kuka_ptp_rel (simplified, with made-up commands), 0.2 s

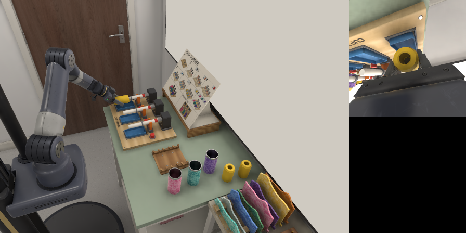R joints -64 54 80 -65 44 -67, 436 446 66, 70 -1 -71, 1 100 0, 49. Torso joints 538. Base. Camera 260 -776 977, 31 70 -65, 93 -37 5

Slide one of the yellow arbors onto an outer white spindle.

PTP_REL {A1 1.04, A2 0.47, A3 -1.07, A4 0.17, A5 -0.42, A6 -1.24}
GRIP(39.6)
